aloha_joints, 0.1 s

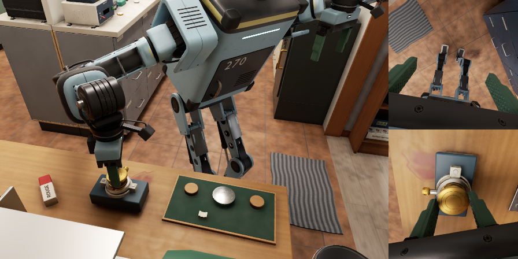R joints -13 67 57 112 79 -112 -60, 295 -584 94, 0 0 -100, 89 -46 1, 48. L joints 141 26 -82 113 -60 98 -90, 359 70 276, 0 0 -100, 0 -100 0, 110. Torso joints 428. Base. Camera 779 -717 600, -63 47 -62, 58 82 3
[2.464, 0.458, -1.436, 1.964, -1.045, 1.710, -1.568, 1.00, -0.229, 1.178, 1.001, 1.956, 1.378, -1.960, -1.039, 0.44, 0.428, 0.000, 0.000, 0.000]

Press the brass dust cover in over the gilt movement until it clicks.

[2.470, 0.458, -1.432, 1.962, -1.042, 1.713, -1.568, 1.00, -0.297, 1.184, 1.028, 1.959, 1.389, -1.914, -1.037, 0.36, 0.426, 0.000, 0.000, 0.000]
